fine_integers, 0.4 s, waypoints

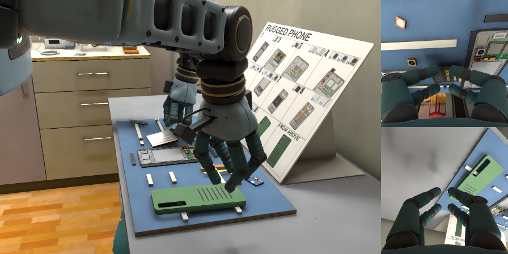R 448 -291 116, 17 10 -98, -50 87 0, 12, tips 18 -14 131, 19 14 131, -19 14 131, -19 -14 131. L 434 94 42, -25 1 -97, -5 -100 0, 14, tips 19 15 109, 19 -15 109, -19 -15 109, -19 15 109. Base. Camera 263 -749 384, 23 90 -36, 97 -24 2
44787,-29072,11556,-7630,28503,774,1182,1846,-1391,13134,1857,1411,13110,-1857,1399,13091,-1857,-1410,13111,43407,9411,4216,-31090,834,3946,1369,1857,1475,10878,1857,-1515,10884,-1857,-1506,10904,-1857,1526,10885,0,0,0

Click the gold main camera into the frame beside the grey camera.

44785,-29047,11560,-7629,28506,762,1147,1845,-1317,13167,1857,1342,13102,-1857,1389,13096,-1857,-1398,13115,42252,16406,4221,-30964,1944,4007,1387,1857,1480,10872,1857,-1558,10882,-1857,-1472,10894,-1857,1537,10876,-11,6,-3
